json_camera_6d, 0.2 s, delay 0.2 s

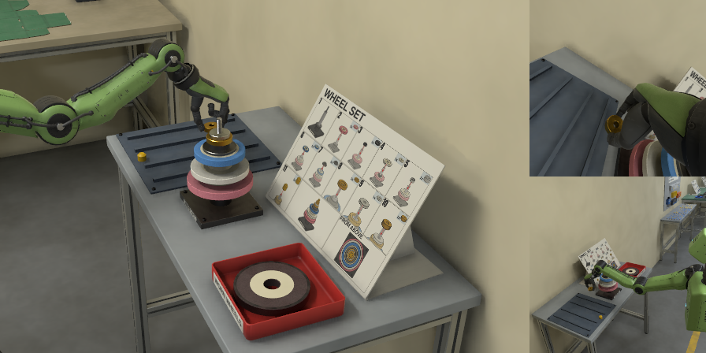R -128 -125 1807, -1 86 51, 95 -15 27, 20, tips 15 22 124, 15 69 125, 6 44 64, -10 42 57. Base. Camera 930, 2 -86 -50
{"arm": {"position": [-0.128, -0.125, 1.807], "rotation": [-0.306, -0.485, 0.819, 0.952, -0.146, 0.270], "gripper": 0.020, "thumb": [0.015, 0.022, 0.124], "index": [0.015, 0.069, 0.125], "middle": [0.006, 0.044, 0.064], "ring": [-0.010, 0.042, 0.057]}, "base": [0.000, 0.000, 0.000]}

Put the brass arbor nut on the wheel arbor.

{"arm": {"position": [-0.113, -0.160, 1.695], "rotation": [-0.132, -0.506, 0.853, 0.991, -0.055, 0.122], "gripper": 0.005, "thumb": [0.015, 0.034, 0.121], "index": [0.016, 0.056, 0.122], "middle": [0.006, 0.044, 0.063], "ring": [-0.010, 0.042, 0.056]}, "base": [0.000, 0.000, 0.000]}
